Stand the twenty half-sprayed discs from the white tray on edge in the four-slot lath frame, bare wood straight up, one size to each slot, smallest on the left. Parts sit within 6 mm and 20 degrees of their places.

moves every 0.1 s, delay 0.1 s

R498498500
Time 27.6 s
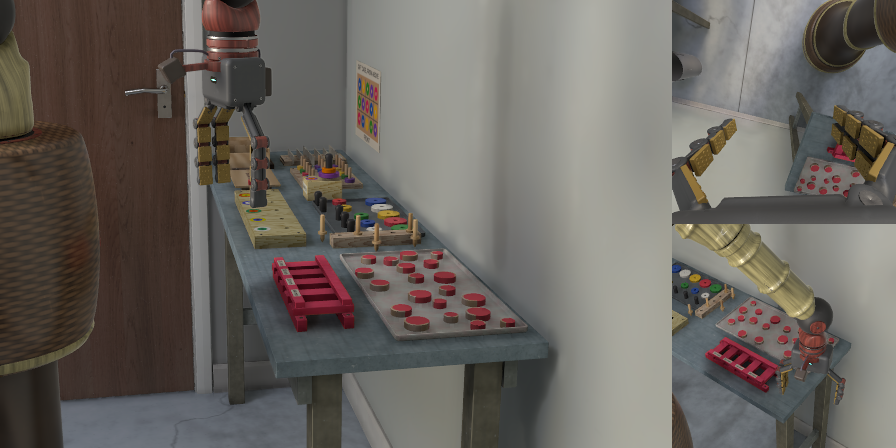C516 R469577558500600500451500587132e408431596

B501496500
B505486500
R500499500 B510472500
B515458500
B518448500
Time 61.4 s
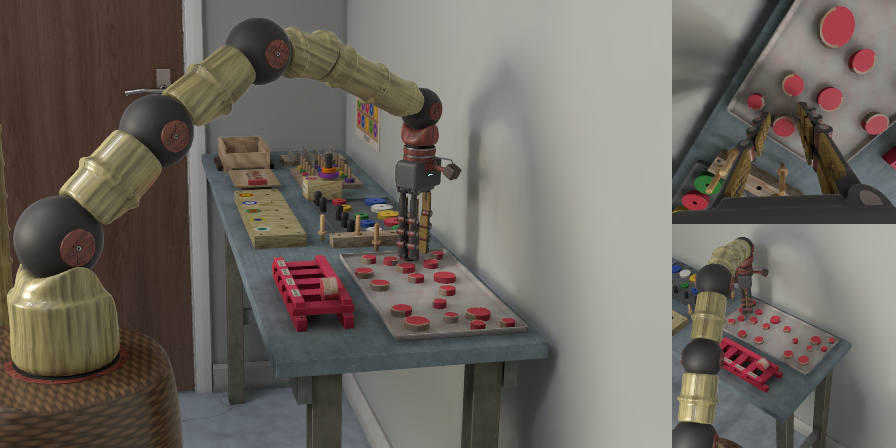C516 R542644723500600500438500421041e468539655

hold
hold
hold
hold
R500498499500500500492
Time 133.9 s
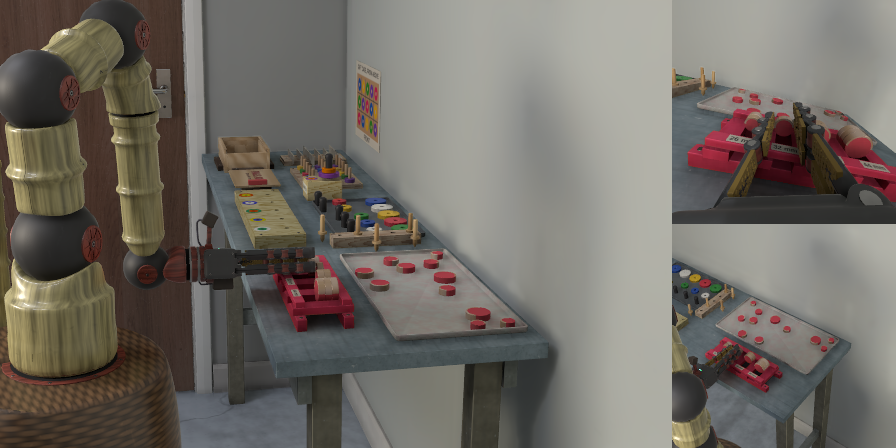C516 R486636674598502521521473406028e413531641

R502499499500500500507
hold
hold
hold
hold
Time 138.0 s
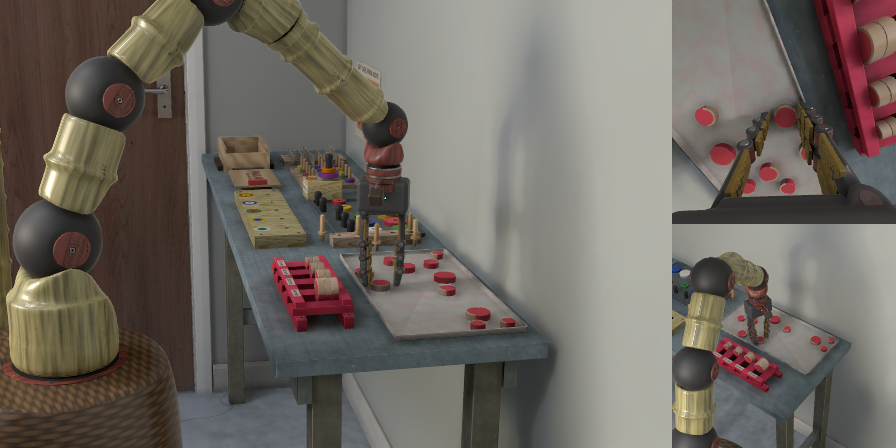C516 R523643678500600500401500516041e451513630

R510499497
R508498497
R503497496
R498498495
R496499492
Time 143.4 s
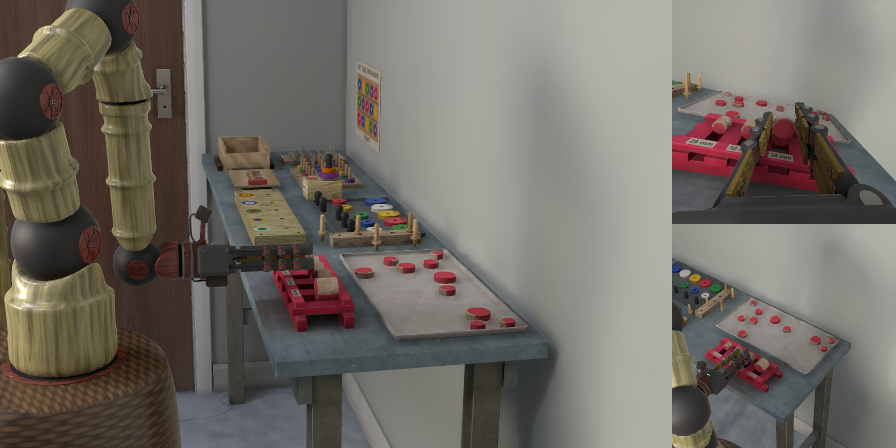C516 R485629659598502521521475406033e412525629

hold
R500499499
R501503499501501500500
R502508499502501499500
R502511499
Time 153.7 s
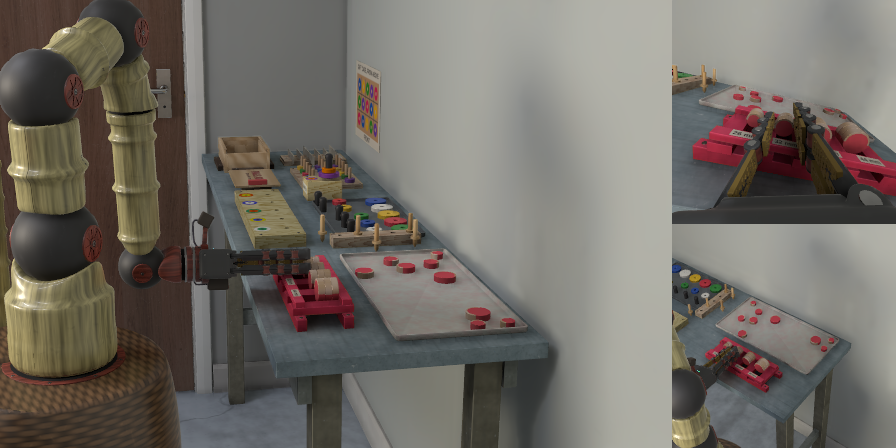C516 R484636673598503521521472406028e412531643

hold
R500498499
hold
hold
hold
R500493498
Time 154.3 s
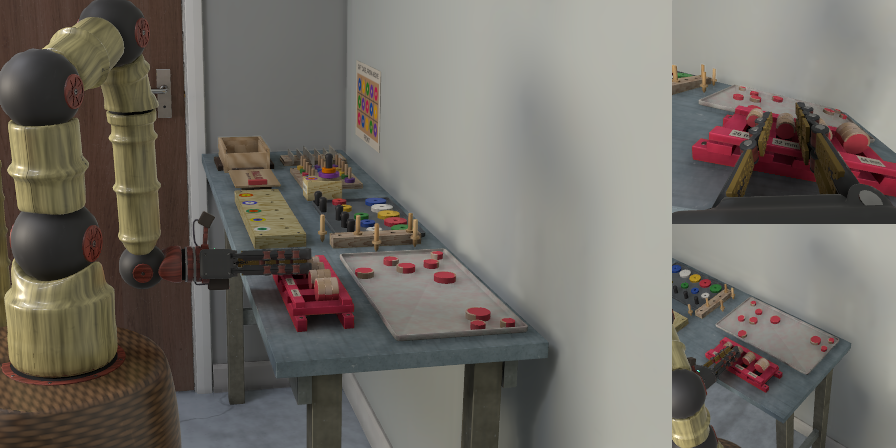C516 R484636674598503521521472406035e412531643

R501486498501500500500
R506478496506501503500
R513475493513503508500
R527477487526507515500
R538483482538512521512
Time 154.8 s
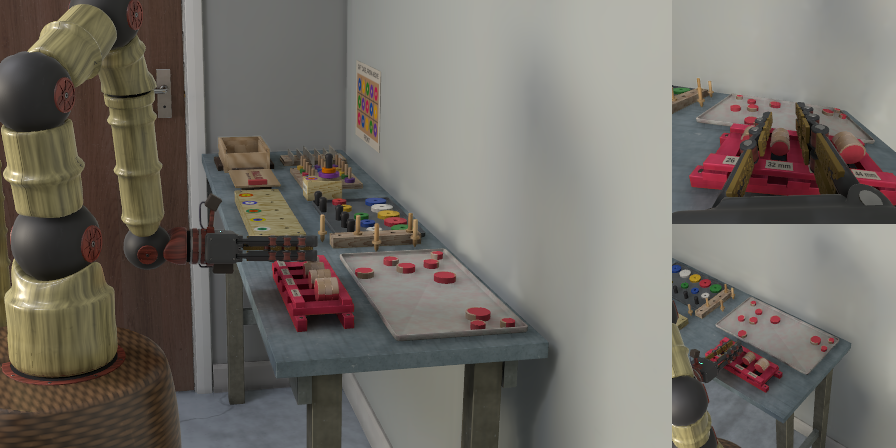C516 R488628672598508519520485403035e412523635

R544489480543517523500
R543494480544520524500
R541499481543524524500
R539500482542527524500
R538502484541530522500
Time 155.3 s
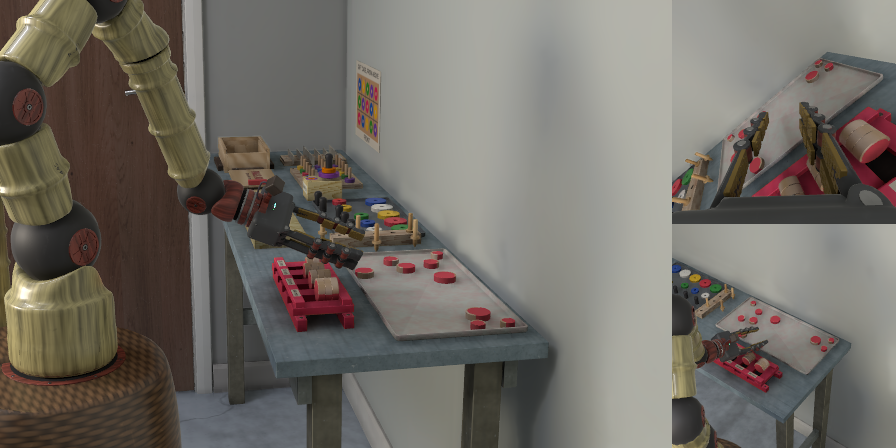C516 R510625663592539503478556420047e412512614

R537503484539532521500
R534504485535534520500
R532503486532535519500
R530504487529535517500
R528505487526535515500
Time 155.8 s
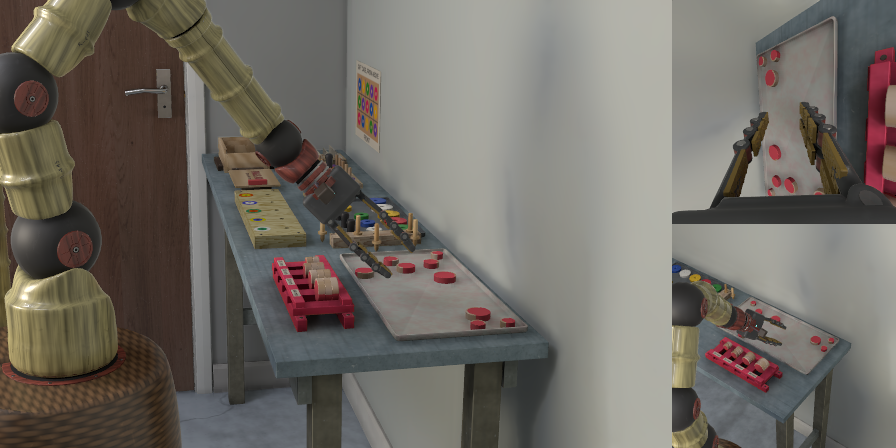C516 R528628656569572490428569493047e419507612

R526505487524535514500
R526505487523537514500
R527506487522540515500
R527508487521543516500
R528509487520546517500
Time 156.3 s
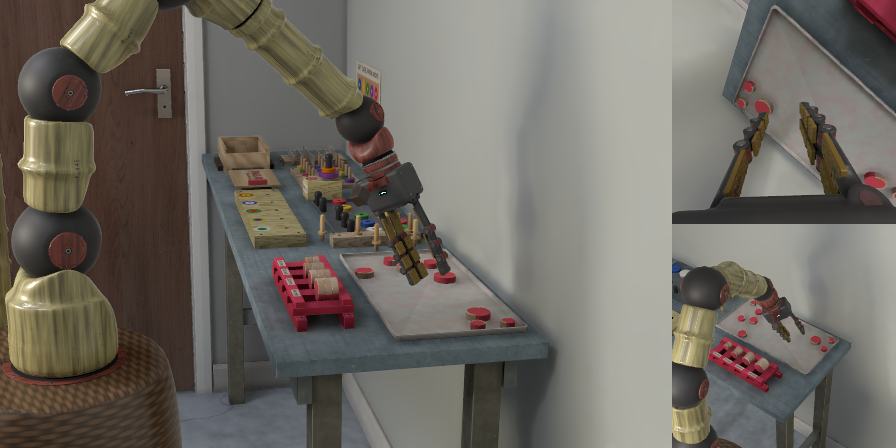C516 R542631650539591487435537566047e437507616

R528510487518547517500
R526510487515544515500
R522511489512539514500
R516511491509530511500
R511510494506521507500
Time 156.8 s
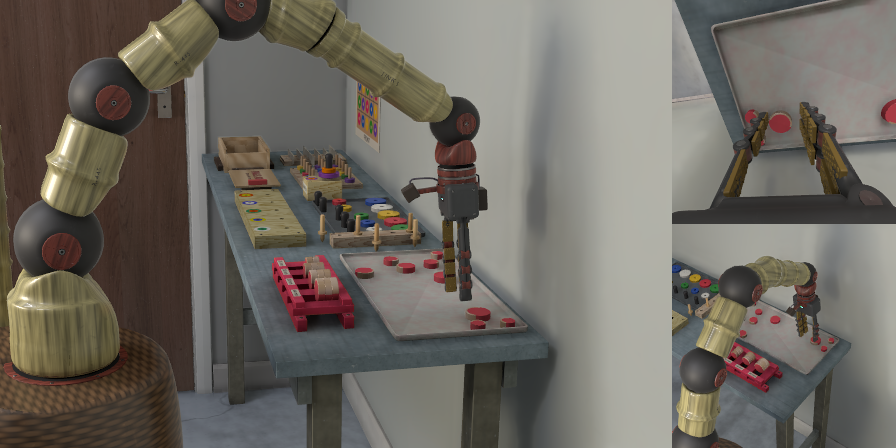C516 R556637644505600496496504600047e462518616

R505506496503511503500
R501500499501504501500
hold
hold
hold
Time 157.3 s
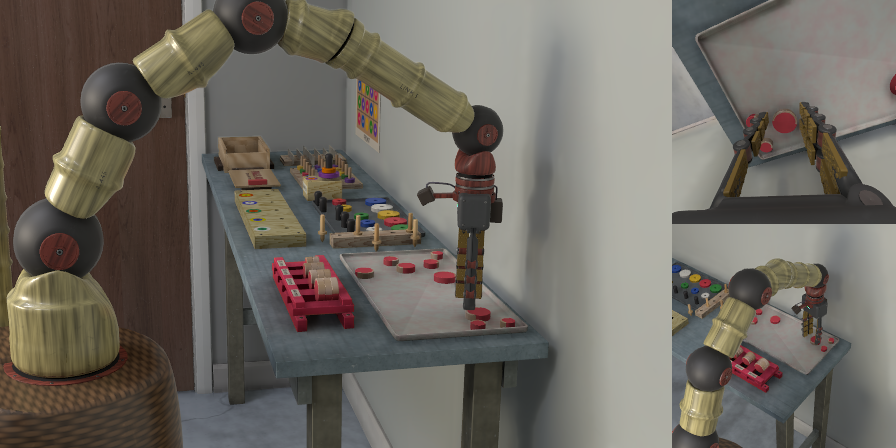C516 R558639643500600500511500599047e468522615

hold
R499499500
hold
R498499500
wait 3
R499503500
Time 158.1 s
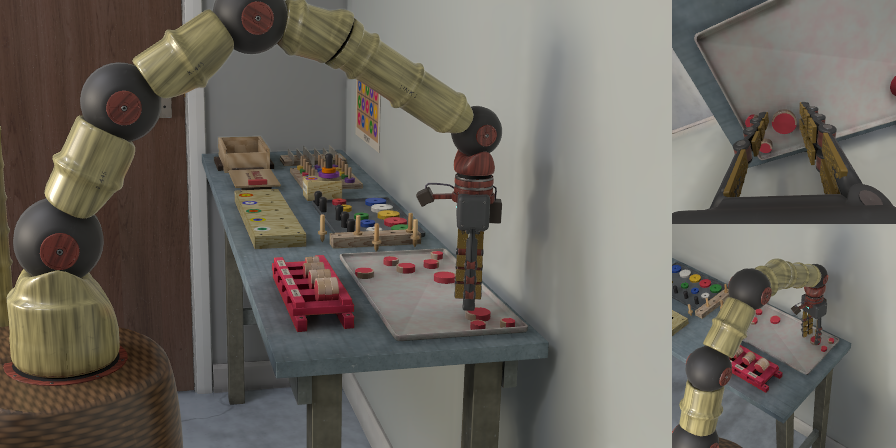C516 R558640643500600500510500599047e468522615

R500508500499501500500
R499511500
R500510500500500500492
R499506499
hold
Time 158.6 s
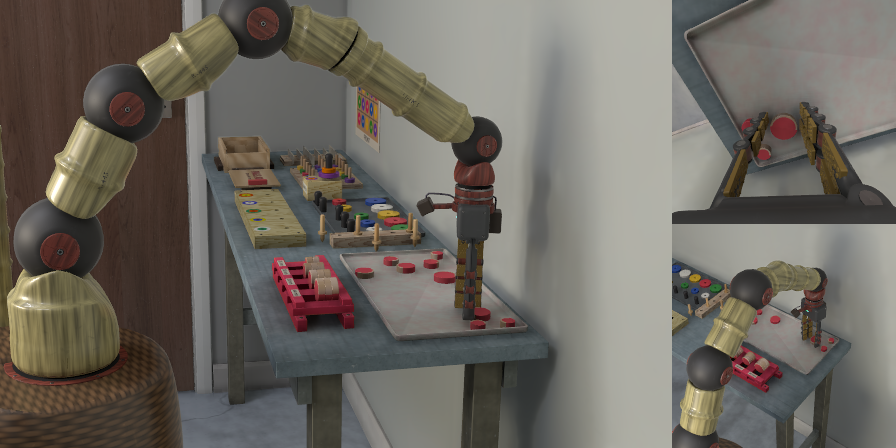C516 R558645643499600499511501599047e470524616

hold
hold
hold
R499498500500500500490
R499498500500500499490
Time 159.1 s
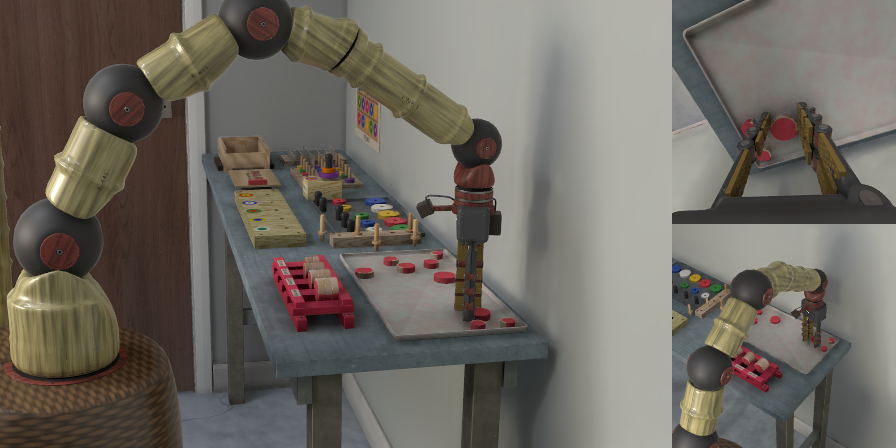C516 R558645643500600499511501599040e470524616

hold
R499498500500500500500
hold
hold
hold
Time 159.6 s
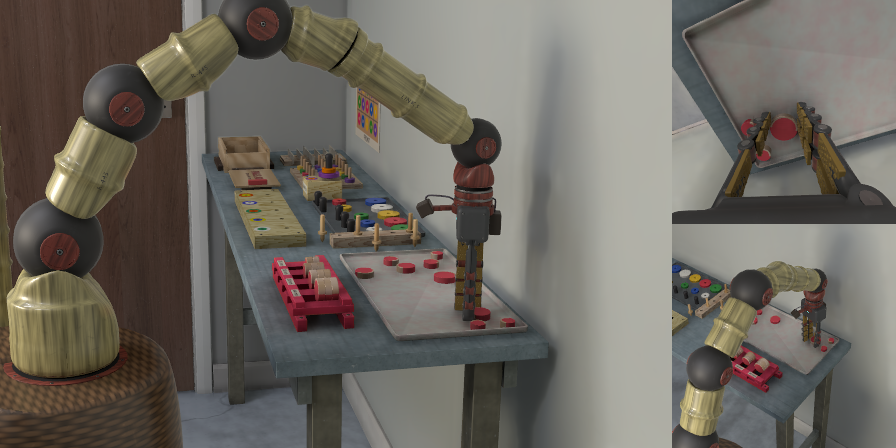C516 R558645643500600499511501599039e470524616

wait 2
R499492499
R498486499500499499500
R493482500497490496500
R487482501494480492500
R479482502489467487500
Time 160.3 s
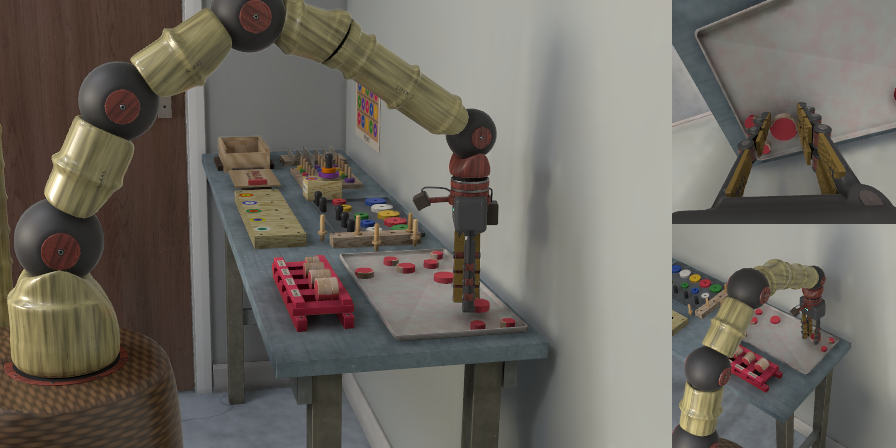C516 R557640643503600497502503600039e467522615

R473482502484458483500
R469484502481453482500
R468485501479453483500
R470488501478456484500
R471489500477460485500
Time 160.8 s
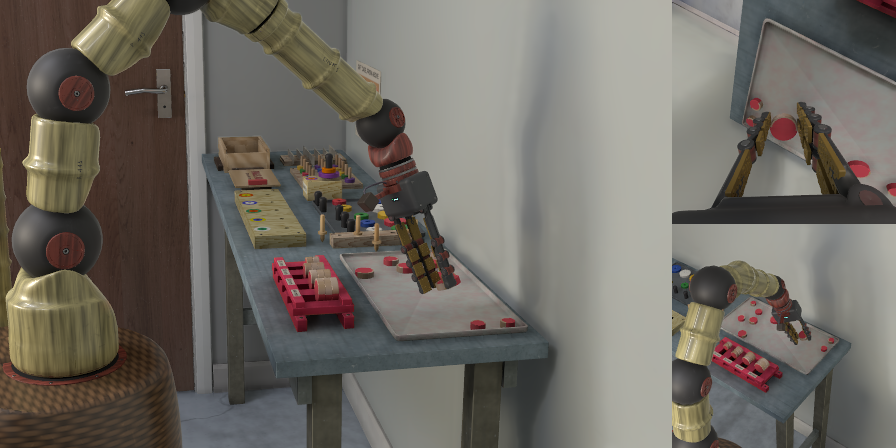C516 R543632644540590485440538570039e442509616

R472490500476463486500
R472489499475465487500
R471489499473465487500
R469489499470465486500
R466489499466465484500
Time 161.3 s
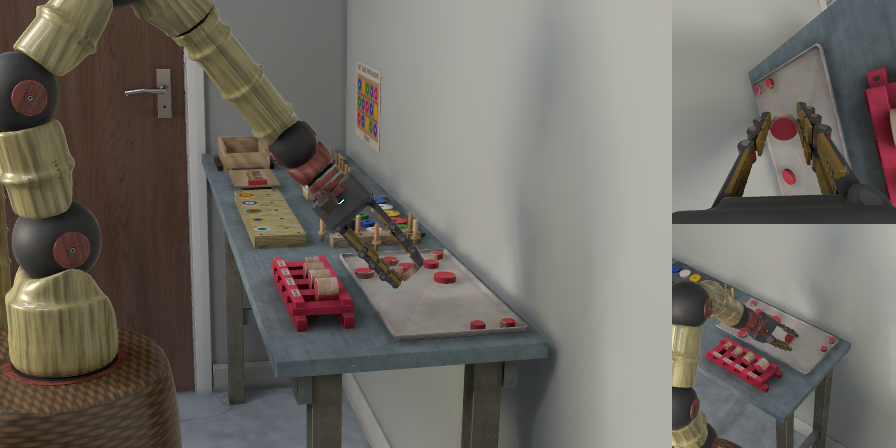C516 R528628644570570485429571498039e421506610

R464489499463465483500
R462489499460466482500
R460490499457469481500
R458491499455471479500
R457492499454474478500
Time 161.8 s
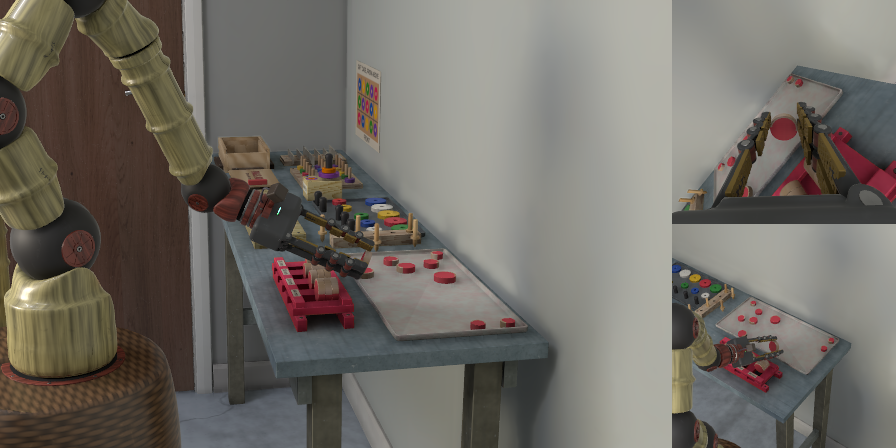C516 R508623644593537498476555420039e407509603

R457494498454477477500
R458497497455480477500
R465503498463484479500
R474510498472489483500
R486516498485495489500
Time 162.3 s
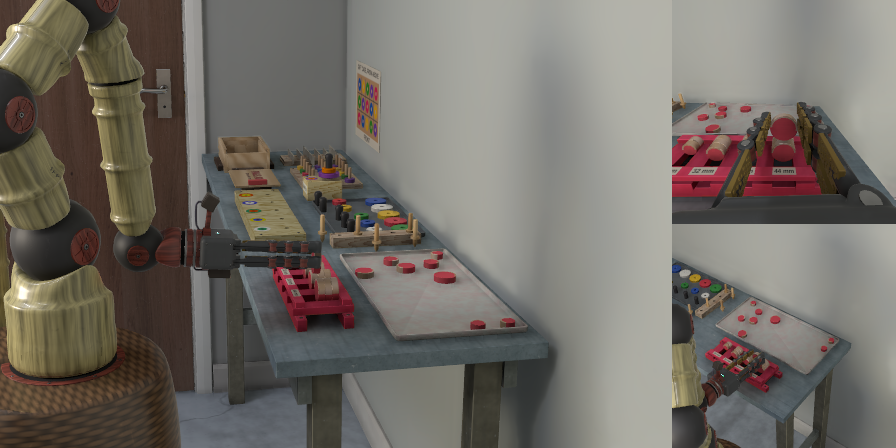C516 R488623644598506519519486403039e409515611

R496517498494499495500
R500511498
hold
R500498498500500501500
hold
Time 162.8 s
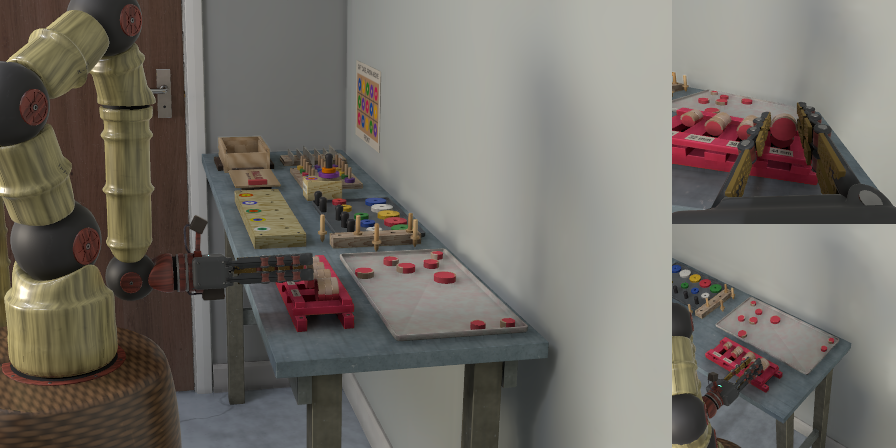C516 R485629644598501521521476405039e414524622

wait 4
R500499498
hold
hold
hold
R501503499501500500500
R502508499
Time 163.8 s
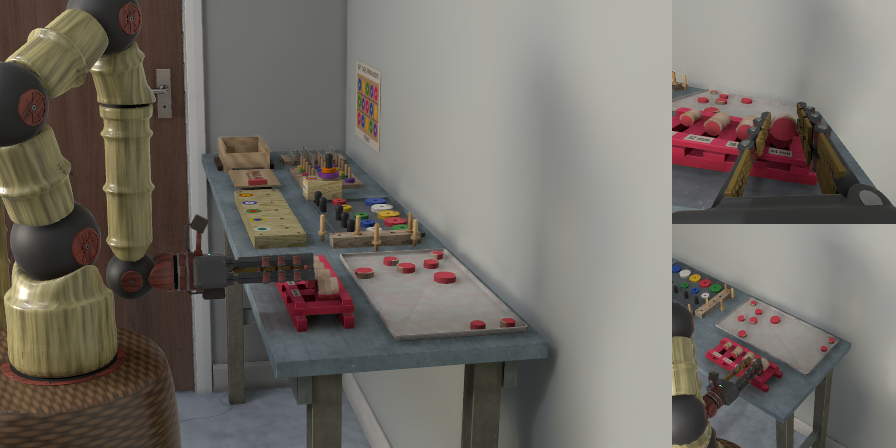C516 R486629643598501521521476405039e414524622

R502512499
R501512499
R500509499
R500506499
R501503499
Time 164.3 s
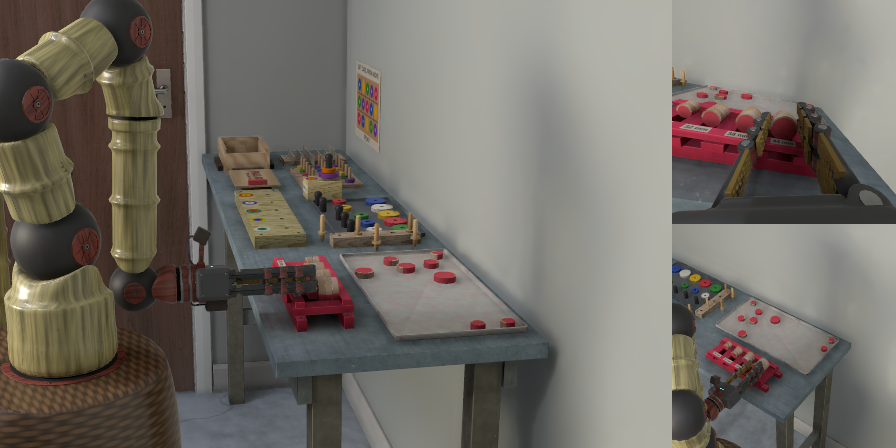C516 R487634644598501521521477405039e417529626

R502501499500500500510
R501499499500500500507
hold
hold
hold
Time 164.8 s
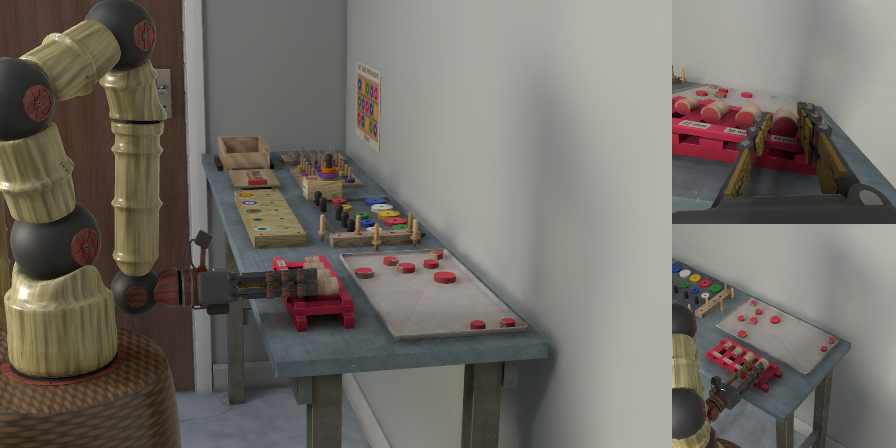C516 R487635644598501521521477405043e418530627

hold
R500499498
hold
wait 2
R499493499
R500486499502500500500
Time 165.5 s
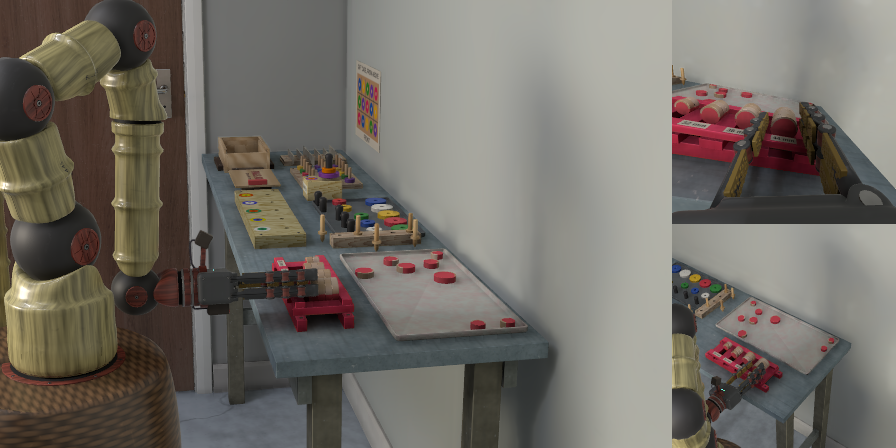C516 R487635644598501521521477405046e418530627

R506480497507502504500
R515478496514505510500
R527481494528510517500
R536486492540515523484
R539492491547519524500
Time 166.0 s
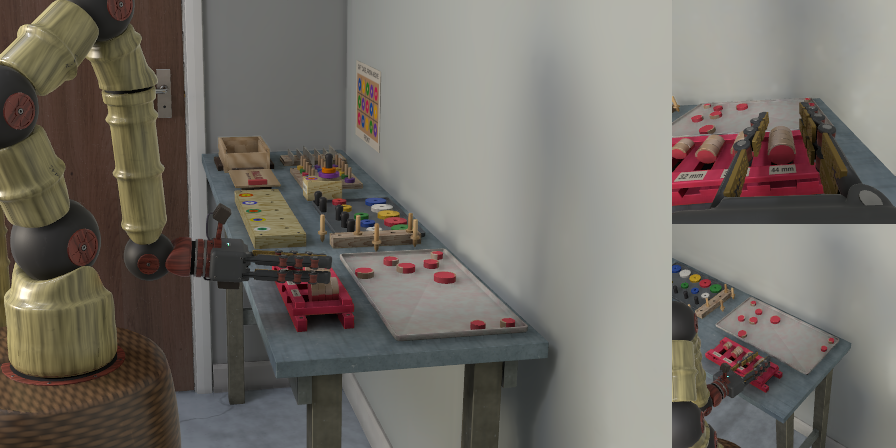C516 R495627642598513514513507401046e413518615

R538495491549522523500
R535498492550526521500
R533499493550529519500
R531500494549531517500
R529501494547533515500
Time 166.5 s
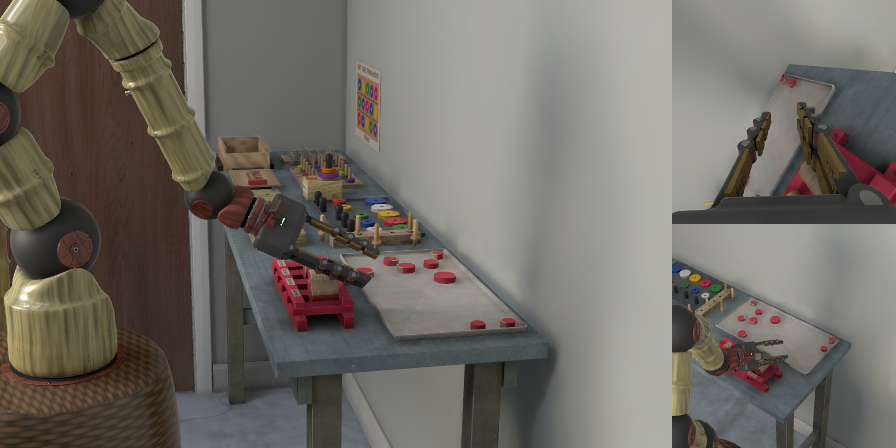C516 R514626639589545497460575447035e407510602

R528502493546536513500
R526502493544538512500
R525502494542540511500
R524502494540541510500
R523503494537543508500
